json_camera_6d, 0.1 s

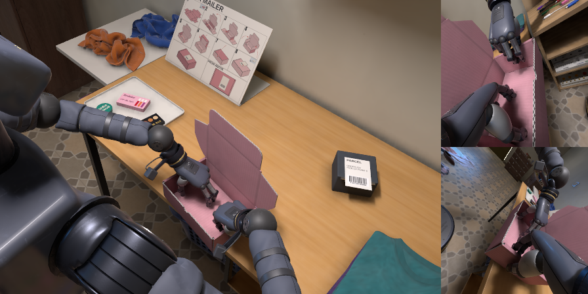R 18 229 1058, 5 59 81, -63 -61 48, 17, tips 13 31 127, 22 63 126, 4 62 124, -10 41 60, -22 40 54. L -76 148 1166, -4 68 73, -94 -27 20, 69, tips 15 -8 125, 24 -93 125, 6 -91 125, -10 -40 65, -21 -40 59. Base. Camera 1752, 4 -68 -73
{"right": {"position": [0.018, 0.229, 1.058], "rotation": [-0.776, 0.530, -0.340, -0.629, -0.610, 0.482], "gripper": 0.017, "thumb": [0.013, 0.031, 0.127], "index": [0.022, 0.063, 0.126], "middle": [0.004, 0.062, 0.124], "ring": [-0.010, 0.041, 0.060], "little": [-0.022, 0.040, 0.054]}, "left": {"position": [-0.076, 0.148, 1.166], "rotation": [-0.335, 0.681, -0.651, -0.942, -0.269, 0.203], "gripper": 0.069, "thumb": [0.015, -0.008, 0.125], "index": [0.024, -0.093, 0.125], "middle": [0.006, -0.091, 0.125], "ring": [-0.010, -0.040, 0.065], "little": [-0.021, -0.040, 0.059]}, "base": [0.000, 0.000, 0.000]}

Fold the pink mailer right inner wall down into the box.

{"right": {"position": [0.020, 0.228, 1.059], "rotation": [-0.784, 0.520, -0.340, -0.621, -0.660, 0.422], "gripper": 0.002, "thumb": [0.015, 0.039, 0.125], "index": [0.021, 0.056, 0.124], "middle": [0.004, 0.054, 0.121], "ring": [-0.010, 0.041, 0.061], "little": [-0.021, 0.040, 0.054]}, "left": {"position": [-0.081, 0.156, 1.176], "rotation": [-0.334, 0.678, -0.655, -0.942, -0.266, 0.205], "gripper": 0.077, "thumb": [0.015, -0.001, 0.124], "index": [0.023, -0.093, 0.125], "middle": [0.006, -0.093, 0.126], "ring": [-0.010, -0.040, 0.065], "little": [-0.021, -0.040, 0.059]}, "base": [0.000, 0.000, 0.000]}
